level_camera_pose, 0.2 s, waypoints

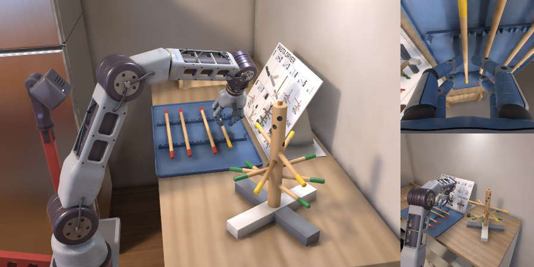R 64 647 1284, -18 89 41, -98 -13 -14, 13, tips 18 -14 146, 18 15 146, -18 15 147, -18 -15 147. Camera 722, -2 48 88, 100 4 0
R516662571482589541402487486013t500500500i500500500m500500500r500500500

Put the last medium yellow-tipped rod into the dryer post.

R514667584482589541402487487013i500499500m500499499r500502499
